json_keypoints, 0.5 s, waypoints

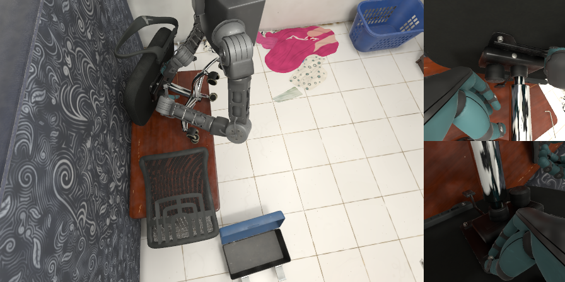R 288 -98 688, 30 -83 -47, 52 55 -65, 0, tips 15 36 124, 16 56 125, 6 44 68, -10 40 60. L 288 94 667, -69 -38 -62, -73 42 55, 22, tips 15 -29 124, 21 -66 126, 4 -66 125, -12 -66 122. Base. Camera 322 795 1839, -12 -32 -94, -95 32 1
{"right": {"points": [252.9, 2.3, 744.0, 283.1, -103.2, 694.5, 293.5, -92.2, 681.5], "thumb": [15.4, 35.6, 123.8], "index": [16.2, 55.8, 125.4], "middle": [6.4, 43.9, 67.9], "ring": [-10.0, 40.3, 60.2]}, "left": {"points": [370.1, 139.6, 741.4, 272.4, 103.1, 678.3, 303.1, 85.4, 655.2], "thumb": [15.2, -28.5, 124.3], "index": [21.0, -65.6, 125.7], "middle": [4.1, -66.0, 125.2], "ring": [-12.4, -66.2, 121.7]}, "base": [0.0, 0.0, 0.000]}

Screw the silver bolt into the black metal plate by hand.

{"right": {"points": [223.8, -32.0, 765.5, 280.8, -107.6, 691.0, 293.4, -92.4, 688.0], "thumb": [16.1, 45.9, 120.7], "index": [17.7, 46.0, 122.0], "middle": [6.5, 45.1, 62.4], "ring": [-10.0, 42.1, 55.7]}, "left": {"points": [370.3, 138.6, 741.3, 272.7, 102.0, 678.2, 303.3, 84.3, 655.2], "thumb": [15.2, -28.2, 124.4], "index": [20.9, -65.6, 125.8], "middle": [4.1, -65.7, 124.4], "ring": [-12.5, -65.6, 121.7]}}
